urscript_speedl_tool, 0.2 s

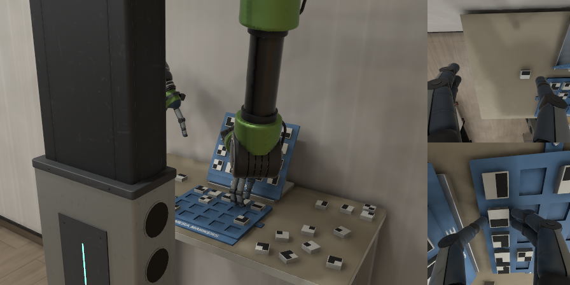R 112 603 1233, 0 100 0, -52 0 -85, 40, tips 0 -29 145, 12 29 146, -12 29 146. L -153 474 1551, 0 100 -1, 78 0 -63, 126, tips 0 75 145, 12 -74 147, -12 -74 147. Base. Camera 632, 1 32 95, 100 -3 0

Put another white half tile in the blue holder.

speedl(in_tool([0.003, 0.002, -0.077, 0.00, 0.00, 0.00]), a=5) # right
rq_move(173) # right
set_thumb([0.000, 0.000, 0.000]) # right
set_index([0.000, 0.000, 0.000]) # right
set_middle([0.000, -0.005, -0.001]) # right
speedl(in_tool([0.000, 0.000, 0.000, 0.00, 0.00, 0.00]), a=5) # left
rq_move(0) # left
set_thumb([0.000, 0.000, 0.000]) # left
set_index([0.000, 0.000, 0.000]) # left
set_middle([0.000, 0.000, 0.000]) # left
set_base([0.000, 0.000, 0.00])
